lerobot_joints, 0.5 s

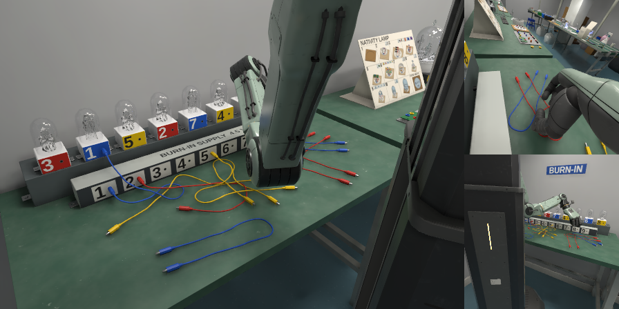R joints 59 14 96 -41 -100 100, 231 -525 79, 10 -31 -95, -96 -28 -1, 13, tips 22 34 128, 23 79 130, 8 52 89, -13 49 79. Torso joints 680. Base. Camera 9 427 554, 34 -79 -51, -92 -39 0
{"j1.pos": 59.0, "j2.pos": 14.1, "j3.pos": 96.0, "j4.pos": -40.7, "j5.pos": -99.7, "j6.pos": 100.0, "grip.pos": 11, "thumb_x.pos": 22.4, "thumb_y.pos": 33.7, "thumb_z.pos": 128.3, "index_x.pos": 23.4, "index_y.pos": 79.5, "index_z.pos": 130.3, "middle_x.pos": 8.2, "middle_y.pos": 52.3, "middle_z.pos": 89.4, "ring_x.pos": -13.5, "ring_y.pos": 48.7, "ring_z.pos": 79.4, "t1.pos": 680.3, "forward.pos": 0.0, "left.pos": 0.0, "turn_left.pos": 0.0}

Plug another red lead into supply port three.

{"j1.pos": 67.5, "j2.pos": 25.7, "j3.pos": 73.2, "j4.pos": -41.9, "j5.pos": -94.9, "j6.pos": 114.5, "grip.pos": 12, "thumb_x.pos": 22.0, "thumb_y.pos": 33.7, "thumb_z.pos": 128.4, "index_x.pos": 23.6, "index_y.pos": 78.8, "index_z.pos": 130.6, "middle_x.pos": 8.2, "middle_y.pos": 52.4, "middle_z.pos": 89.5, "ring_x.pos": -13.5, "ring_y.pos": 48.8, "ring_z.pos": 78.7, "t1.pos": 680.3, "forward.pos": 0.2, "left.pos": 0.0, "turn_left.pos": 0.0}
